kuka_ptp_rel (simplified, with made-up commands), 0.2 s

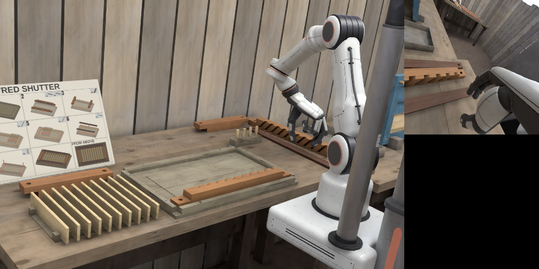R joints 24 22 103 -61 91 104, 454 -320 85, -1 -1 -100, -76 -65 1, 54, tips 21 29 177, 34 104 178, 9 104 178, -14 57 94, -30 55 85. Torso joints 465. Base. Camera -659 1288 725, 68 -65 -33, -66 -74 11

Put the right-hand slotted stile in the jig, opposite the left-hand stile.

GRIP(54.0)
SET_base({forward -9.4, left -34.0, turn_left -1.01})
